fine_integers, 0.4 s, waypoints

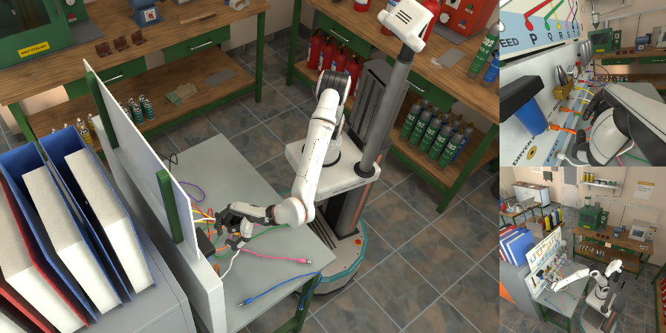R 636 314 234, 66 15 -74, 22 -98 0, 11, tips 24 44 155, 25 91 157, 9 61 105, -14 57 94, -30 55 84. Base. Camera 831 952 1409, -26 -58 -77, -92 39 1
63594,31442,23417,-28388,-3181,-10997,1115,2428,4358,15470,2472,9063,15696,879,6141,10504,-1406,5697,9383,-3014,5533,8450,0,0,0

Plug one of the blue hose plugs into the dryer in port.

58339,36955,21417,-28433,-3233,-10828,1110,2422,4368,15468,2460,9071,15678,884,6178,10494,-1408,5683,9421,-3039,5527,8414,-34,32,-1
